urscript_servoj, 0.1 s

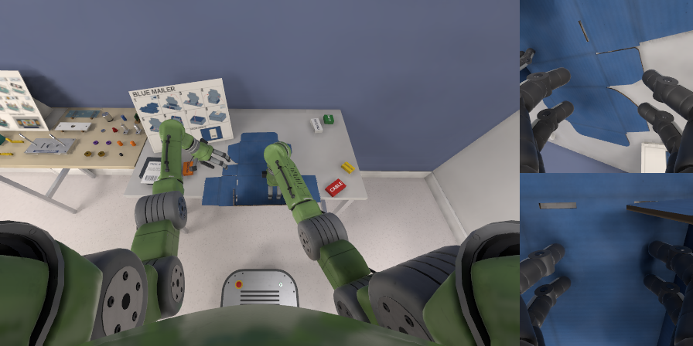R joints -18 -2 55 36 34 -107 -130, 509 -60 18, 0 0 -100, -100 -3 0, 77, tips 18 -46 146, 18 47 147, -18 46 147, -18 -46 147. L joints 12 9 56 26 65 -110 -85, 590 179 97, 10 -49 -87, 35 83 -43, 66, tips 18 41 147, 18 -41 147, -18 -41 147, -18 41 147. Torso joints 770. Base. Head 0 58. Camera 97 1 802, 53 0 -85, 0 -100 0
servoj([-0.3063, -0.0434, 0.9528, 0.6321, 0.6002, -1.8728, -2.2724]) # right
rq_move(100) # right
set_thumb([0.018, -0.046, 0.146]) # right
set_index([0.018, 0.047, 0.147]) # right
set_middle([-0.018, 0.046, 0.147]) # right
set_ring([-0.018, -0.046, 0.147]) # right
servoj([0.2097, 0.1505, 0.9695, 0.4549, 1.1424, -1.9249, -1.4845]) # left
rq_move(122) # left
set_thumb([0.018, 0.041, 0.147]) # left
set_index([0.018, -0.041, 0.147]) # left
set_middle([-0.018, -0.041, 0.147]) # left
set_ring([-0.018, 0.041, 0.147]) # left
set_torso([0.770])
set_base([0.000, 0.000, 0.0000])
set_head([-0.0002, 1.0124])

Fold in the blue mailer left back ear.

servoj([-0.3079, -0.0385, 0.9172, 0.6308, 0.5770, -1.8269, -2.2915]) # right
rq_move(131) # right
set_index([0.018, 0.036, 0.148]) # right
set_middle([-0.018, 0.048, 0.147]) # right
set_ring([-0.018, -0.051, 0.148]) # right
servoj([0.2334, 0.2100, 0.9050, 0.4108, 1.1660, -1.8482, -1.4313]) # left
set_thumb([0.018, 0.040, 0.147]) # left
set_index([0.018, -0.041, 0.146]) # left
set_torso([0.769])
set_base([0.000, 0.000, -0.0001])
set_head([-0.0025, 1.0108])
